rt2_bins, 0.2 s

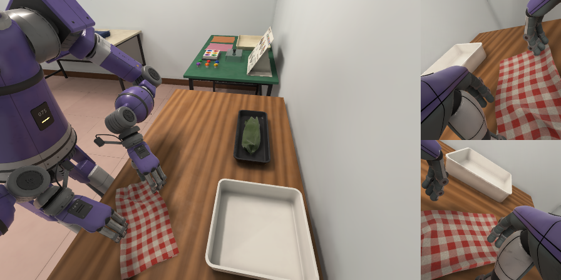R 279 -174 865, 8 6 -99, 99 -11 8, 56, tips 15 11 124, 21 82 125, 4 82 125, -12 83 121. L 320 -21 863, 3 -9 -100, -84 53 -7, 56, tips 15 -11 125, 21 -82 125, 4 -82 125, -12 -82 121. Base. Camera 590 -372 1395, -13 74 -66, 99 17 0

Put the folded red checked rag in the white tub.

0 128 135 127 128 129 106 106 128 128 128 128 128 128 128 128 128 128 128 128 134 120 127 129 131 99 105 128 128 128 128 128 128 128 128 128 128 128 128 128 128 128
